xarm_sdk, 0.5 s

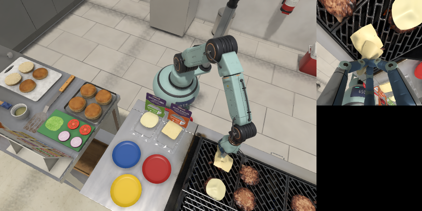R 522 -11 127, -1 -1 -100, -35 -94 1, 0, tips 0 -9 145, 5 3 142, -8 6 145. Base. Camera 727 -507 1121, -49 24 -84, 36 93 5
arm.set_servo_cartesian([521.8, -10.6, 127.4, 179.4, 0.4, -20.8])
arm.set_gripper_position(2)
arm.move_thumb(0.0, -9.1, 144.7)
arm.move_index(4.6, 2.5, 142.4)
arm.move_middle(-7.9, 6.2, 144.5)
base.move(0.0, 0.0, 0.0)

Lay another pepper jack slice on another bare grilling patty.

arm.set_servo_cartesian([617.7, 63.1, 131.3, 179.6, -0.3, -20.8])
arm.set_gripper_position(0)
arm.move_thumb(0.0, -4.2, 142.4)
arm.move_index(1.9, 0.8, 140.9)
arm.move_middle(-1.0, 1.0, 140.4)
